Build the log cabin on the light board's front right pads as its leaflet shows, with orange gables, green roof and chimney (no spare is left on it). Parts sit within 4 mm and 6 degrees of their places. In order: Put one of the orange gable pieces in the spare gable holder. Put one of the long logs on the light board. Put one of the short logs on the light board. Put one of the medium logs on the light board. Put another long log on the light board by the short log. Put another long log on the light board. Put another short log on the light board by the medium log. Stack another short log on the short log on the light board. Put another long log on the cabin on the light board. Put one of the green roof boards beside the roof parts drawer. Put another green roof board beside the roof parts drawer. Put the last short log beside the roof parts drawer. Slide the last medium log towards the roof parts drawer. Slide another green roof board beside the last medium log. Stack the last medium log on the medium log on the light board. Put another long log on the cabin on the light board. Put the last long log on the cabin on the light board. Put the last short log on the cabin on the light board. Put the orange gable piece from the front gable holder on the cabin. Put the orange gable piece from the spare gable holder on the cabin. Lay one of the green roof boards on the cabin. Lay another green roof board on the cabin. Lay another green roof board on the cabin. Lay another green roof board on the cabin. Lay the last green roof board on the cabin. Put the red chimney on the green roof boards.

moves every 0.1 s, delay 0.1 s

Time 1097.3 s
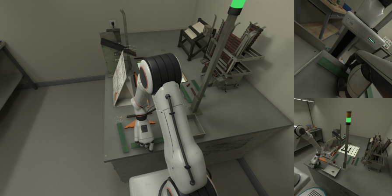C547 R502713344499600500520501402017t525540655i525592656m509564589r486561579l469560572e510562324 E488547

Rt500498500i500502500
Rt500497500i500503500
Rt499495500i499506500m500499506r500497504l501497503
Rm500499508r500496505l500498504
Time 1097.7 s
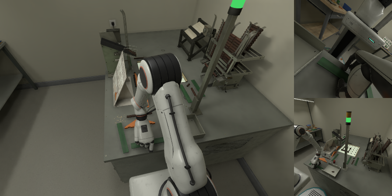C547 R502713344499600500520501402020t524537655i525595657m509564589r486561579l469560572e510562324 E488547

Rm500501510r500497509l501497508
Rm500500509r500499506l500500505
Rm500499508l501499503
Rm500498506r500500503l501500502
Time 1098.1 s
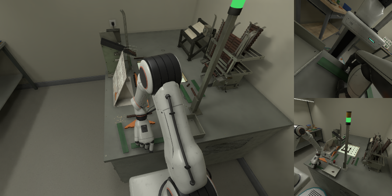C547 R502713344499600500520501402027t524533654i524600657m509563599r486557588l469556579e510562324 E488547

Rr500500503l501500502
Rr500500503l500500502
R500494499r500500503l500500503
R500485499
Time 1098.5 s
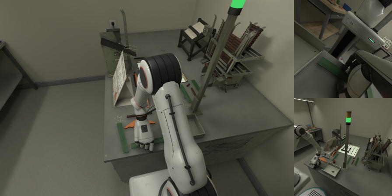C547 R502713344499600500520501402026t523533654i524600657m509561605r486557591l469556582e510562324 E488547

R503478503500499500500r500500502
R507477509499496500500l501499501
R513478522499490500500
R522480536500484500500
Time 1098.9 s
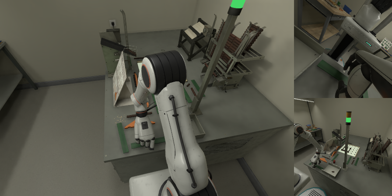C547 R503705346499600500523500403026t523533654i524600657m509561605r486557594l469556584e512558320 E488547

R529480547500481499500
R534480553500479498500
R536483555500478498500
R537487554501479498500
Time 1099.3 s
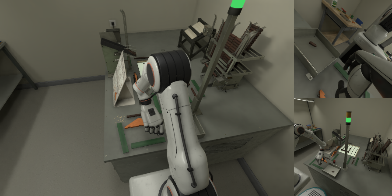C547 R515696364498600499549500413026t523533654i524600657m509561605r486557594l470555585e516558322 E488547

R539493556502479498500
R540500554501478499500
R541505555501478499500
R542508554502478499500
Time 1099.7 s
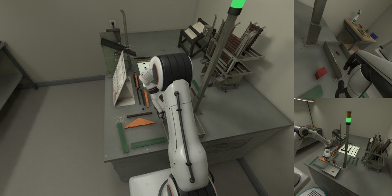C547 R531693388499600498574500433026t523533654i524600657m509561605r486557594l470555585e520564329 E488547

R542509553502478500500
R541510553502479500500
R541511553502479500500
R541511553503478500500
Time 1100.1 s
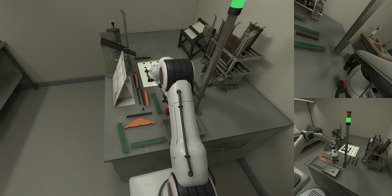C547 R549697411498600497591501460026t523533654i524600657m509561605r486557594l470555585e526574337 E488547

R542511553503478499500
R542510552503478499500
R541510551503478499500
R540509548504479500500
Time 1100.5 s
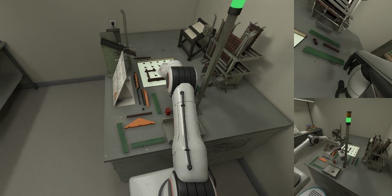C547 R567702435498600497600502491026t523533654i524600657m509561605r486557594l470555585e533586344 E488547

R535508541504482500500
R527506529504486499500
R515503517504491499500
R507500507
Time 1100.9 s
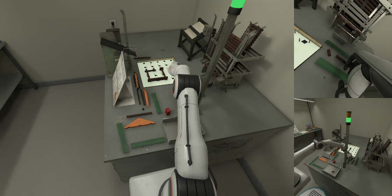C548 R581706452498600498598502518026t523533654i524600657m509561605r486557594l470555585e541598348 E488547

hold
R500500500501500499500
hold
R499499499
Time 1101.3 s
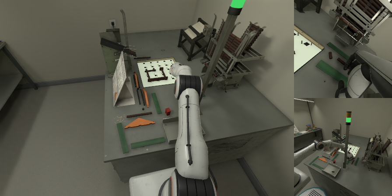C547 R583706454499600500598501521026t523533654i524600657m509561605r486557594l470555585e542598348 E488547

R500502499
R501508500
R501513500501501500500
R500514499
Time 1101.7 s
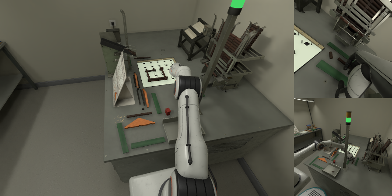C547 R583709454499600500598501521026t523533654i524600657m509561605r486557594l470555585e542601349 E488547

R499510499
R499507499
hold
R500500499
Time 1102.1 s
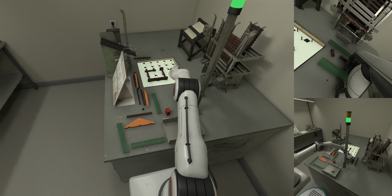C547 R583713454499600501598501520026t523533654i524600657m509561605r486557594l470555585e542603349 E488547

hold
hold
Rt501504500i500497500
Rt501507500i500495500
hold
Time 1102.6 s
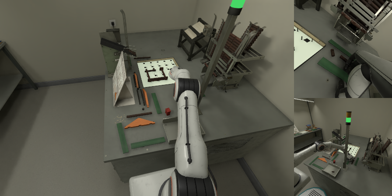C547 R583713454499600501598500520024t524535654i524598656m509561605r486557594l470555585e542603349 E488547

Ri500495500
Ri501496500
Rt500501500i501495500
Rt499498500i500499500r500500499
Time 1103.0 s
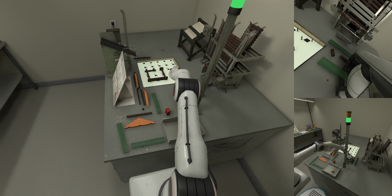C547 R583713454499600501598500520017t524539655i524593656m509561605r486557594l470555585e542603349 E488547

Rt500501499i500498499m500500497r500500497l500501497
Rt500504498i500497498m500499495r500500496l501500496
Rr500500496l501501496
Rt501506499i501495499m500500495r500500496l501501496
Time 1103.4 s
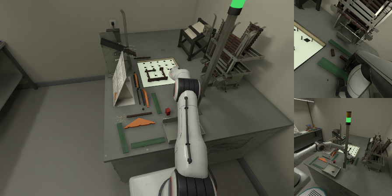C547 R583713454499600501598501520016t524539654i524592656m509561602r486557591l470556582e542603349 E488547

Rt501506499m500500495r500500496l501501496
Rr500500496
Ri501494498m500500496r500501496l500501497
Rm500500496r500501496l500501497
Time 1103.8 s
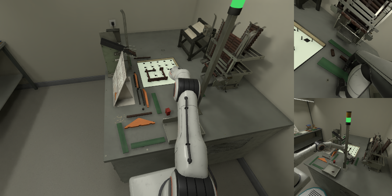C547 R583713454499600501598500520015t524540654i525592656m509561596r486557585l470557577e542603349 E488547

Rm500500496r499501496l500501497
R500498499m500501496r499501497l500501497
R500490499
R499481499t501506498m500502498r500502498l500501498
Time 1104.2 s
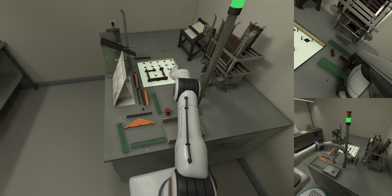C548 R583712454499600501598501520015t524540655i525591656m509562591r486558581l469559573e542602349 E488547

R496475498
R489477494499501500500
R475480488m500501499r499502499
R460483481498502501500
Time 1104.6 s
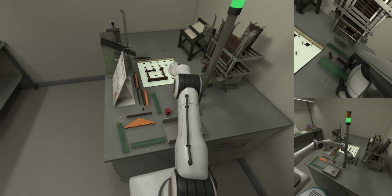C547 R579703453499600501598501520016t525540655i525591656m509563590r486560580l469559572e541596348 E488547

R450485475498503501500
R445485471498503501500
R443484469498502501500
R443483469498501502500
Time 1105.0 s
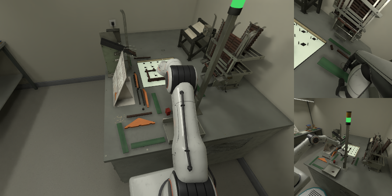C547 R557697442498600500599502516016t525540655i525591656m509564589r485561580l469559572e531583342 E488547

R443483469499501503500
R443482469499502503500
R444482469499502503500
R443482469499501503500
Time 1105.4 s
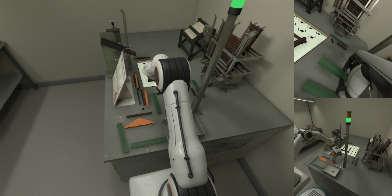C547 R532690429495600501599505514016t525540655i525591656m509564589r485561580l469559572e521570334 E488547

R444483467500501503500
R444485467500501503500
R444488466500501502500
R444492465500501502500
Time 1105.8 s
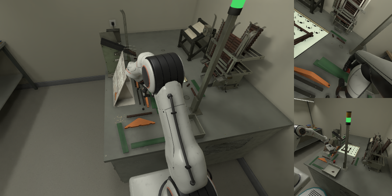C547 R504682413492600503599507512016t525540655i525591656m509564589r485561580l469559572e510560322 E488547

R444499465
R444505464498500500500
R445512464497500498500
R446518464496499497500
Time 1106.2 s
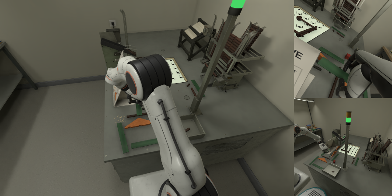C547 R480684398494600502599506512015t525541654i525590656m509564589r485561580l469559572e499560316 E488547

R446521466497498497500t501506498
R445522469498497496500
R442521476500495497500
R440520484501493498500
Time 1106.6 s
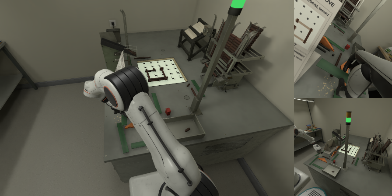C547 R459692386500600500599500515015t525541655i525590655m509564589r485561580l469559572e487567315 E488547

R443521496501494500500
R452522508501497502500
R469520515500500503500
R484516516499502503500
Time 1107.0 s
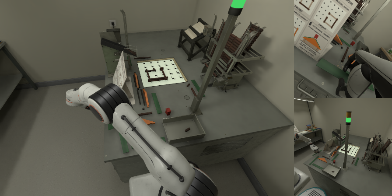C547 R437701386502600501598498521015t525541655i525590655m509564589r485561580l469559572e473583315 E488547

R495509511499502503500
hold
hold
hold
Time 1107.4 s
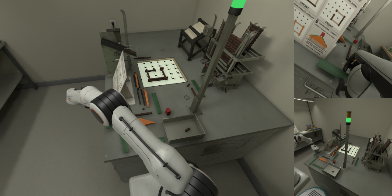C547 R434705390500600500598500519015t525541655i525590655m509564589r485561580l469559572e471592318 E488547

hold
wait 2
R502499500
hold
hold
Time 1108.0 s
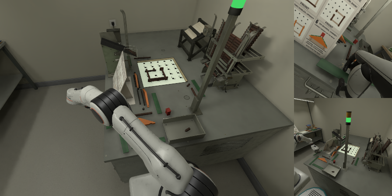C547 R434705390499600500598501519015t525541655i525590655m509564589r485561580l469559572e471591318 E488547

hold
R501505500502502500500
R502511500503504500500
R502514500
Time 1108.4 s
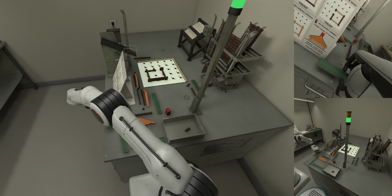C547 R434707390499600502599500517015t525541655i525590655m509564589r485561580l469559572e471592318 E488547

R501513500
R501510499501500500500
R501507499
R501503499t501507497i500496500
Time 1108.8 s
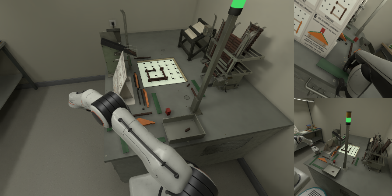C547 R434712390500600504599500515015t525541655i525590655m509564589r485561580l469559572e470596319 E488547

hold
hold
Rt501503499i501497499
Rt500499500i500499499
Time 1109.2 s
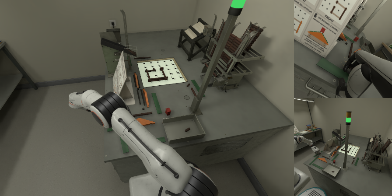C547 R434712391499600504599500515015t525541654i524591657m509564589r485561580l469559572e470596319 E488547

Ri500500499
Rt500498500i500501499
Rt500497501i500502500
Rt500496500i500503500
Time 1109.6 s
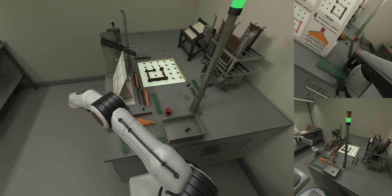C547 R434713390499600504599500515017t525540654i525592655m509564589r485561580l469559572e470596319 E488547

Rt499493500i499507500m500499506r500498505l501498505
Rt499495500i499506500m500499508l500498504
Ri499505501m500499508r500498510l501497508
Rm500500509r500499507l500499505
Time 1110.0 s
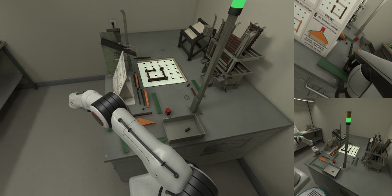C547 R434713390500600504599500515026t524533654i524598656m509563595r486559584l469557576e470597319 E488547

Rm500500508r500500505
Rm500499507r500500503l501500502
R501494499r500500503l501500502
R501484499l501500502
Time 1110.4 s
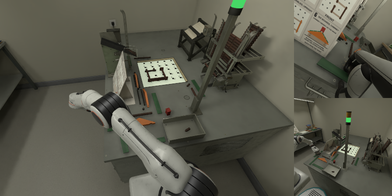C547 R434713390500600503599500515027t524533654i523600657m509562605r486558591l469556581e470596319 E488547

R501479500r500499502l500500503
R500482501
R499488502501500501500
R496491504502500503500
